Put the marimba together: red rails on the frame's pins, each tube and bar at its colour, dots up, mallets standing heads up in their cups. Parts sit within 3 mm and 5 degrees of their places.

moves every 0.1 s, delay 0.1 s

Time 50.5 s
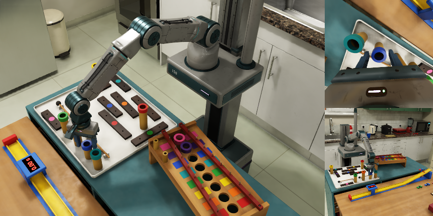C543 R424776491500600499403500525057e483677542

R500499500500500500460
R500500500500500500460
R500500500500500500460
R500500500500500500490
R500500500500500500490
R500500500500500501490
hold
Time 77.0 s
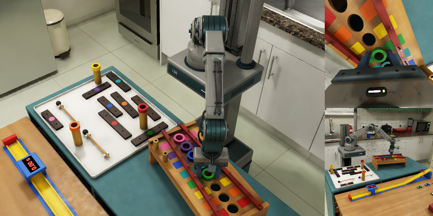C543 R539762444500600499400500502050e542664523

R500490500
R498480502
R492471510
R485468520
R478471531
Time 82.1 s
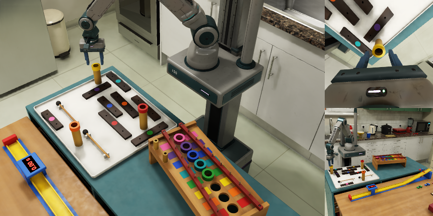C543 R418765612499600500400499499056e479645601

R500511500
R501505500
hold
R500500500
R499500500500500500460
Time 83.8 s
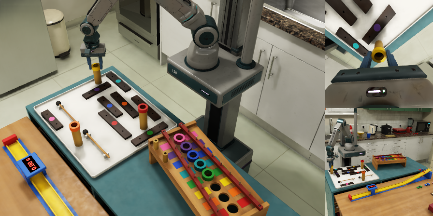C543 R418769612500600500400500499041e478646602

R508466490
R514460480
R520461470
R525466465
R528472461
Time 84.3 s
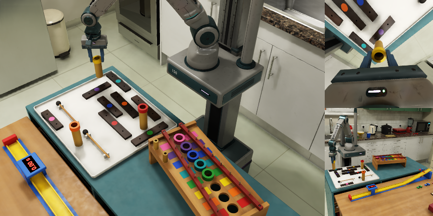C543 R426749600499600500400499499041e494634596

R530475459
R530479458
R530481457500501500500
R531483457
R531485456
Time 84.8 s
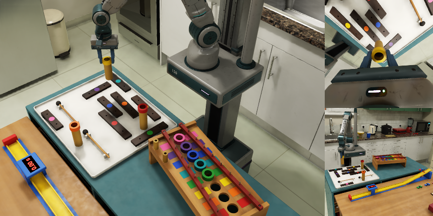C543 R441739580499600500400499499041e511626591

R531486456
R531487456
R532488455
R532489455
R532490455
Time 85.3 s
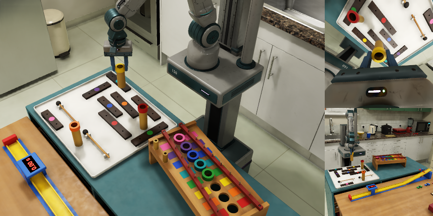C543 R458731555499600500400499500041e523622589

R532491455
R531492455
R532493455
R532493455
R532494454500501500500
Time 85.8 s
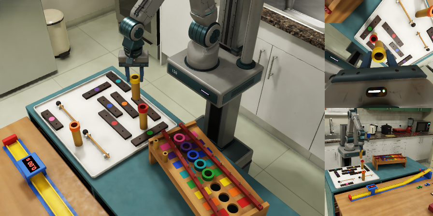C543 R476727531499600500400499500041e527622584

R532495454
R532495454
R532495455
R532496455
R532497454e504508474
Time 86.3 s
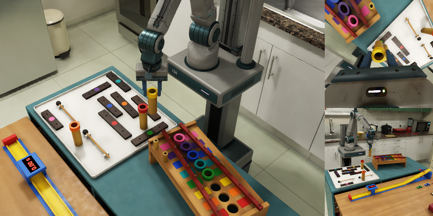C543 R493724506499600500400499501041e528625574

R532498454
R533499454
R532499454
R532500454
R533501454
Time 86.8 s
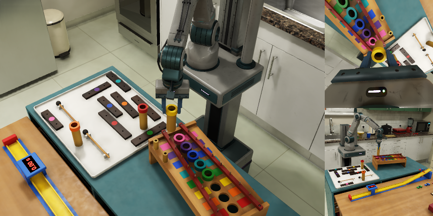C543 R511723481500600500400500500041e530632558

R533502455
R532503455499501500500
R532505454
R532507454
R532509455
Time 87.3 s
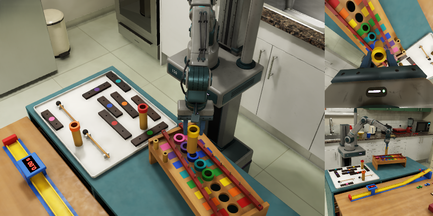C543 R529725456500600500400500501041e535645539

R532511456
R529516460
R524520466
R515519478
R507516489
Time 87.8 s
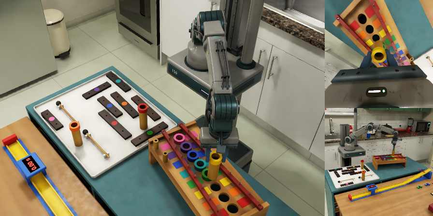C543 R544733435500600500400500501041e541665522

R502508497
hold
hold
hold
hold
R500504501
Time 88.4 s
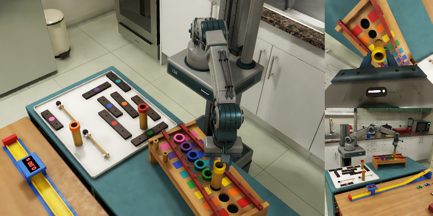C543 R545736434500600500400500501041e542667521

R500508501
R499510501499500500500
R499511500
R500515500
R500522500
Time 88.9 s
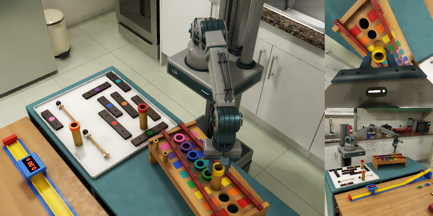C543 R544741434500600499400500501041e541667521

R500529500
R500532501
R500531501
R500527500
R500519500
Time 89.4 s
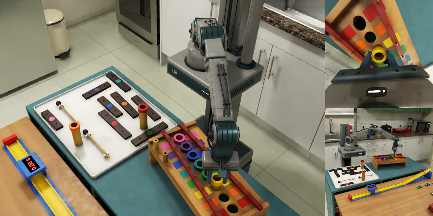C543 R545758434500600499400500501041e541673518

R500512500
R500505501
R500502501500500500510
R500500500500500500509
R500500500
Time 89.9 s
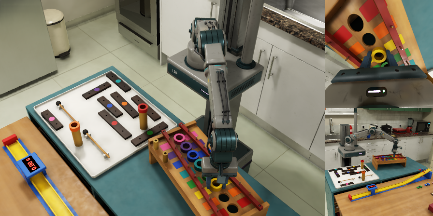C543 R545762434500600499400500501051e541674517

hold
R500498500
R500491500
R498481501
R490470506
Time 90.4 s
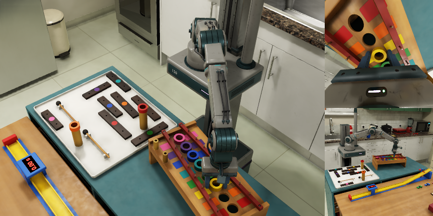C543 R545759434500600499400500501050e541672518

R481464511
R470468517499500500500
R461475522498500500507
R456483524498500500500
R455488525498500500500
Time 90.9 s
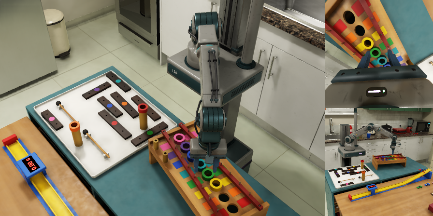C543 R530744442500600496400500501057e532657529

R454492526
R454494526499500500500
R453496526498499500500
R453498526498499500500
R453499526498500500500
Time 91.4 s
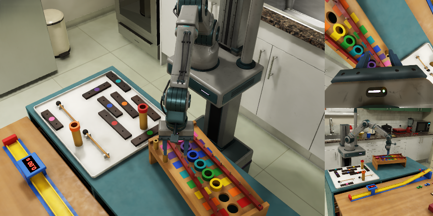C543 R505740456500600493400500500057e521647540

R454500526498500500500
R454501526
R454503526498500500500
R453504526498500500500
R453504526498500500500
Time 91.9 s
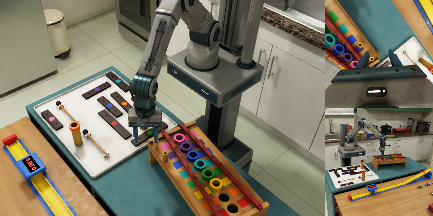C543 R480741470500599489400500500057e510644550

R454504526498500500500
R454505525498500500500
R454506525498499500500
R454507526
R454508526498500500500
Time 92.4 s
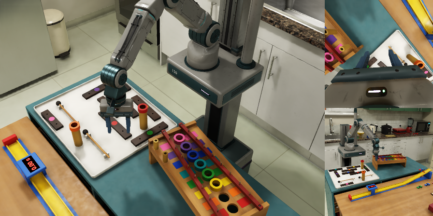C543 R455744484500599486400500499057e497646557

R454508526498500500500
R454509526498500500500
R455510525498500500500
R455511525498500500500
R456511524498500500500
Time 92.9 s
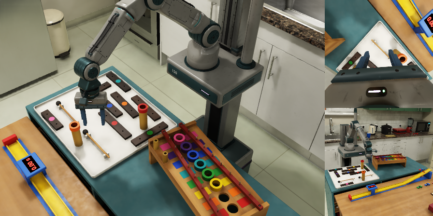C543 R430749498501598482400500499057e484653565

R459512523498500500500
R464513520
R475512514499500501500
R485510508
R493505504
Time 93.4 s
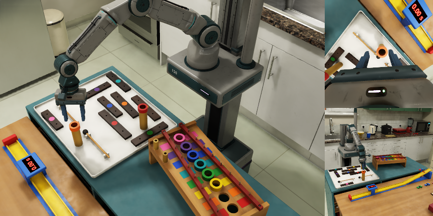C543 R411755508500598479400500499057e474661569

R498502501500500500500
hold
hold
hold
hold
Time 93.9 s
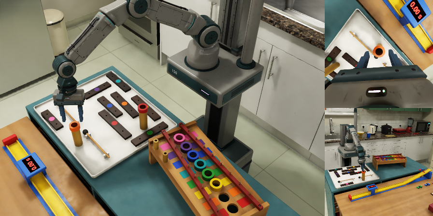C543 R410756509500598479400500499057e474662569

R500507500
R500514500
R500519500
R500519500
R500516500
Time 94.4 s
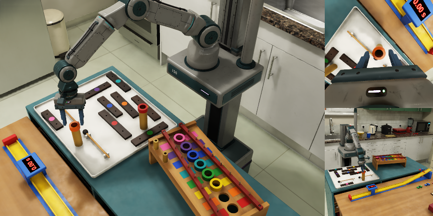C543 R410763509500598479400500499057e472665568

R500511500
R500505500
hold
R500500500
R500500500500500501460
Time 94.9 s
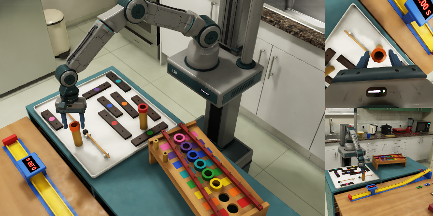C543 R410766509500598479400500499057e471667568

R500500500500500501460
R500500500500500500460
R500500500500500500490
R500500500500500500490
R500500500500500500490
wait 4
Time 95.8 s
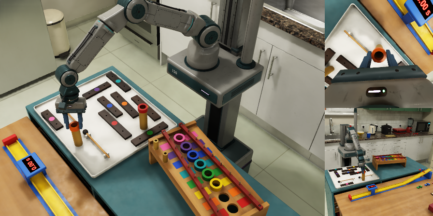C543 R410766508499598479400499499042e471666568

R501491500
R503481498
R514472492e515481497
R526469485e522475494
R535468479
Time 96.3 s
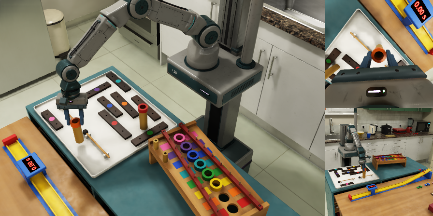C543 R416756505499598479400499499042e477659567

R539471476
R541474475
R543475474
R544477473
R544478473
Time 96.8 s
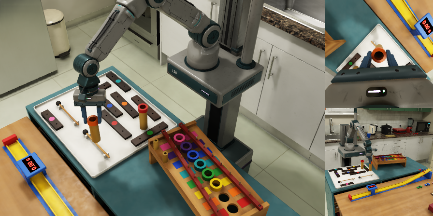C543 R438742491499598479400499499042e492647563

R544480473500501499500
R544480473
R544481473500500500500
R545482473
R545483473
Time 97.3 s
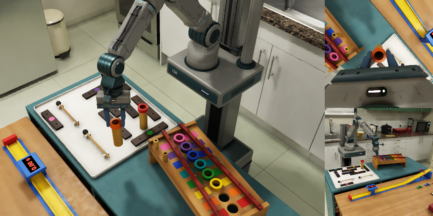C543 R465731475500598479400499500042e505641558

R545484472
R546485472
R546486472
R546486472
R546487472500501500500
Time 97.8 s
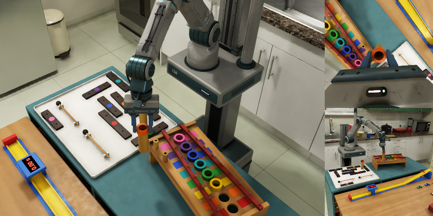C543 R490723460500598479400500500042e516639552

R546489472
R546490472
R546491471
R547492471
R547495471
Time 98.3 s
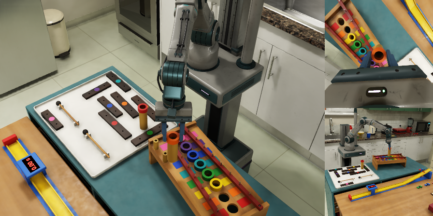C543 R513718446500598480400500501042e526643543

R547497471499500500500
R547500471
R547503472
R546510472
R544517473
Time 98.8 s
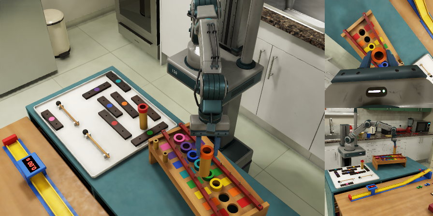C543 R538719430500598479400500501042e538654530

R536526478
R526531484
R514528492499501499500
R505520497
R501509500500500500500
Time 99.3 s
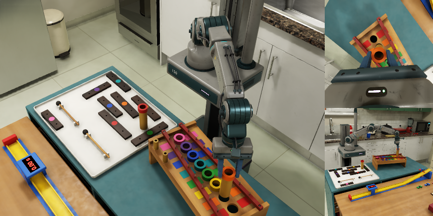C543 R550733423500598479400500502042e544664522

R500503501
hold
hold
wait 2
R500503500
R500507500
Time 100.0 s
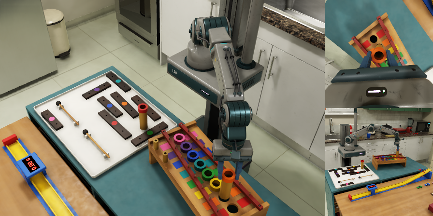C543 R550734423500598479400500501042e544665522

R500509500
R500509500499500500500
R500514501
R499519501
R499524500
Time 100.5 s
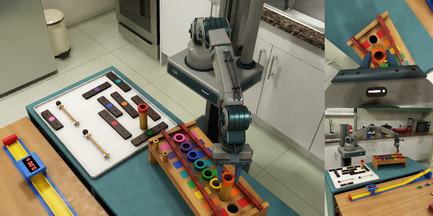C543 R551740423500598478400500501042e544666522

R500528500
R500529500
R500528500
R500525501
R500521500
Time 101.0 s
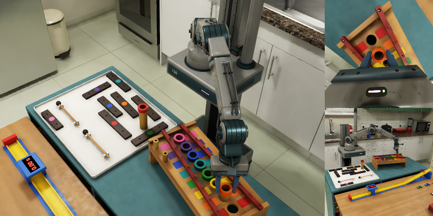C543 R550755423500598479400500502042e543671519

R500514500
R500509501
hold
R500500500500500500510
R500500500500500500508
